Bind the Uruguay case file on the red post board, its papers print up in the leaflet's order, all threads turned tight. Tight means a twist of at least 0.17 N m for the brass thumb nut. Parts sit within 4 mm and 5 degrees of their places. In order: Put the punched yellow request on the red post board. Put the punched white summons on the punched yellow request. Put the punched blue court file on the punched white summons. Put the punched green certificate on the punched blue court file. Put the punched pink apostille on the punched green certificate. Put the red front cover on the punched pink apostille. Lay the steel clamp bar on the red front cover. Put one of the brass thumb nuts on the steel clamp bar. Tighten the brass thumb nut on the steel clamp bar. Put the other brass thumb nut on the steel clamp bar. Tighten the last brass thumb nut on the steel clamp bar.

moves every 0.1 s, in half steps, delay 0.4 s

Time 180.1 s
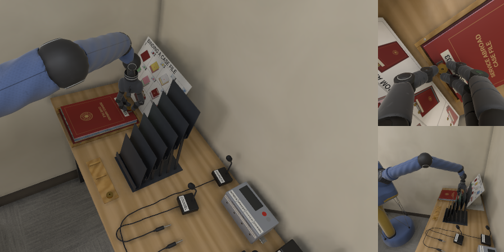C547 R470737490500600500403500525010t500482677i515520680m485509675e438610389

R491494499500602500500t500511496i500491497m500499500
R491496499499600502500t500513495i500491497
R492496501500600500500i500490497m500497499e508536506
R490494503500602500500
R492494504500602500500i500491497
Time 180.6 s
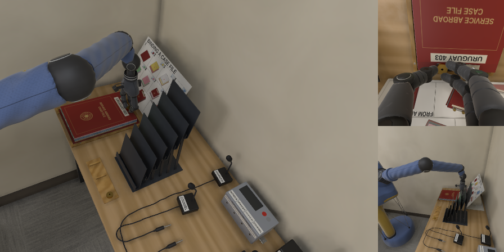C547 R470737490501600500458500591011t500482677i515520679m485510675e441616387

R492494504500600500500m500499499
R494494505500600500500
R495494506502598501500t500512495i500493497m500499500
R495494506503566500500
R497494508501526498500
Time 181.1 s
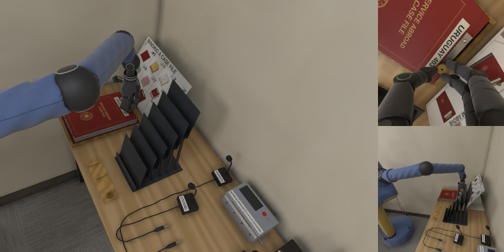C547 R469737489500600499556501583010t500482677i515519679m485509675e445624385

Rt500513495
hold
Rt500511496i500493498
R497494508503500500500t500505498i500497499
Rt500499500i500501500m500501500
